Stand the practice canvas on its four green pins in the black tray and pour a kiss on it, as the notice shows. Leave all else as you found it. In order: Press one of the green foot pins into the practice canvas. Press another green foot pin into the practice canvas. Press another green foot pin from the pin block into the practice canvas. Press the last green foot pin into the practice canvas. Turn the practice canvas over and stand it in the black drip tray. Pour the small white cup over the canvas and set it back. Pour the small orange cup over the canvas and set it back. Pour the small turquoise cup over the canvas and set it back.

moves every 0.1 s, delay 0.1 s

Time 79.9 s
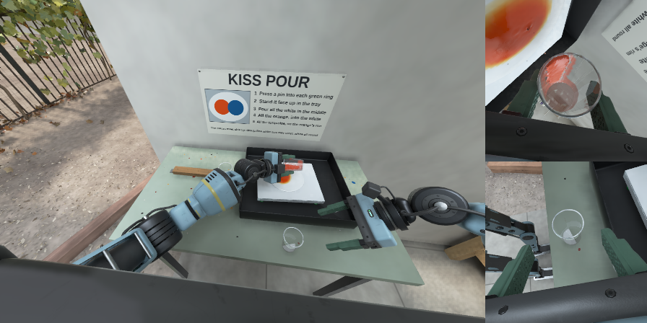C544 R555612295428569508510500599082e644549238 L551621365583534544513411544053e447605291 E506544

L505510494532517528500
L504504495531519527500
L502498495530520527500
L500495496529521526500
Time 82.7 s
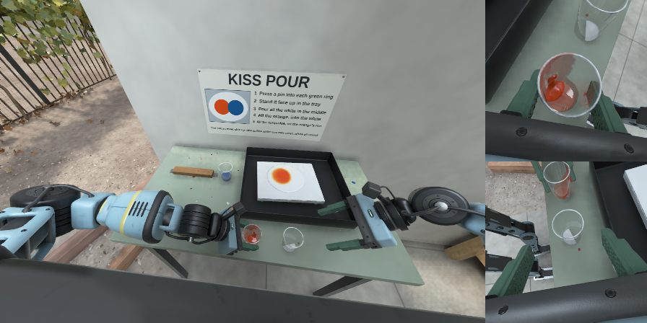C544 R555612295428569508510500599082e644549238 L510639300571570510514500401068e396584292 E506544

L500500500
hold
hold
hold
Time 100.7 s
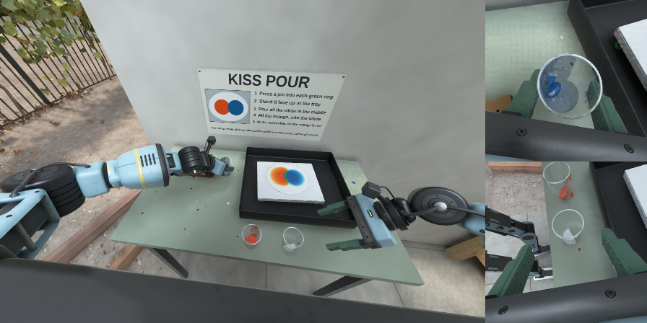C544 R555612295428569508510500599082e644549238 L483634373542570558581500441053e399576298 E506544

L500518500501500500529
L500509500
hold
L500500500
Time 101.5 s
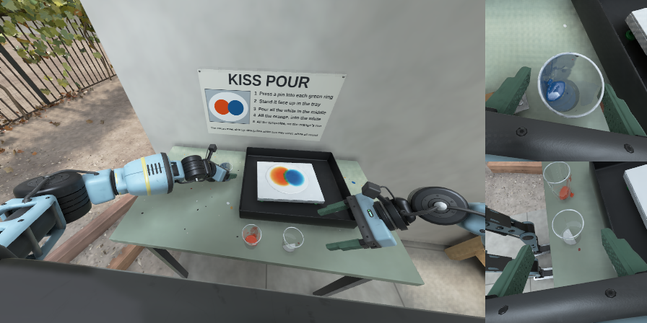C544 R555612295428569508510500599082e644549238 L483639373542569558581500441082e400579297 E506544

hold
L496490494
L491479487
L486469482
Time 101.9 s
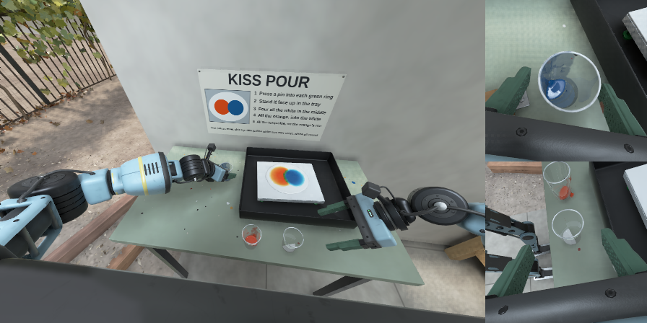C544 R555612295428569508510500599082e644549238 L481634370542569559581500441082e396577296 E506544

L485463479
L485459480
L486461481
L489469485
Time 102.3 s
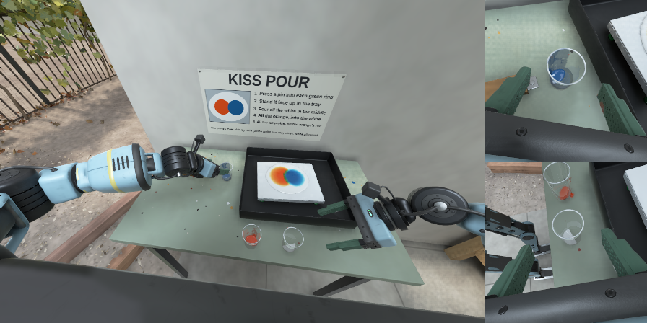C544 R555612295428569508510500599082e644549238 L474615361542569559581500441082e385568291 E506544

L492478489
L496489495
L499496499
hold
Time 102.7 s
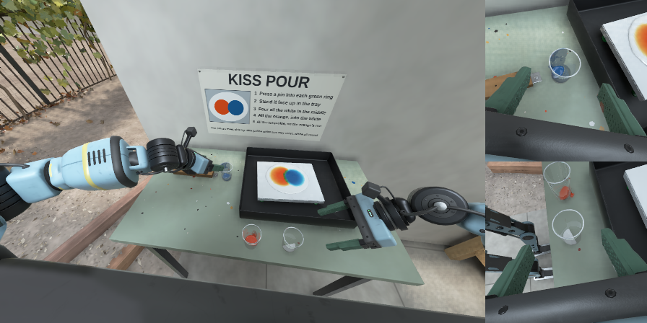C544 R555612295428569508510500599082e644549238 L472611359542569559581500441082e382565289 E506544

hold
hold
hold
hold
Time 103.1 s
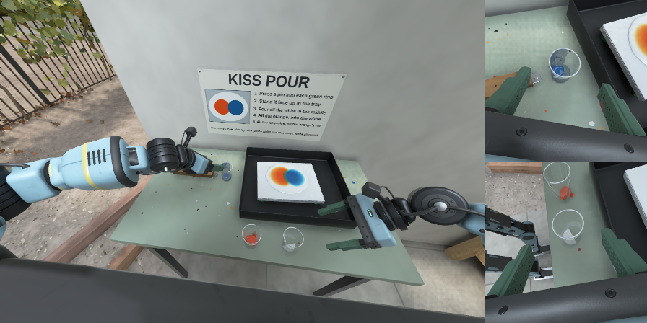C544 R555612295428569508510500599082e644549238 L472611359542569559581500441082e382565289 E506544

hold
hold
hold
hold
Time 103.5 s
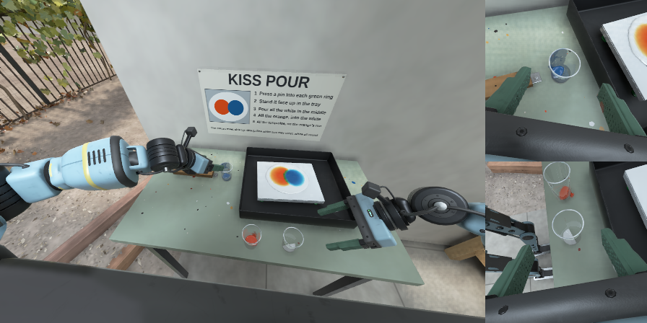C544 R555612295428569508510500599082e644549238 L472611359542569559581500441082e382565289 E506544

hold
hold
hold
hold
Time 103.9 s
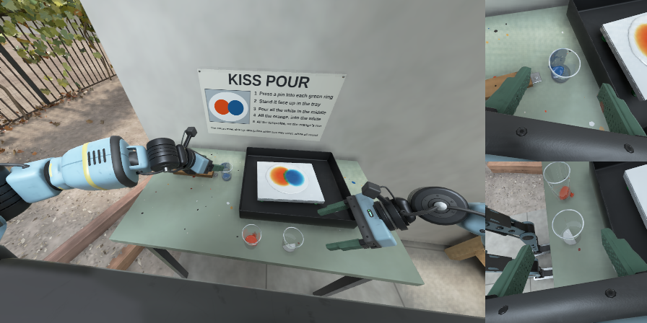C544 R555612295428569508510500599082e644549238 L472611359542569559581500441082e382565289 E506544

hold
hold
hold
hold
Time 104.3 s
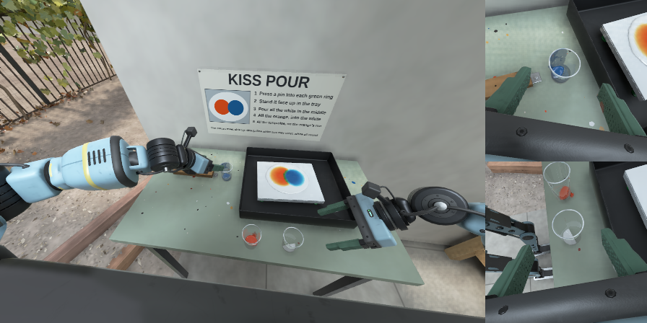C544 R555612295428569508510500599082e644549238 L472611359542569559581500441082e382565289 E506544

done
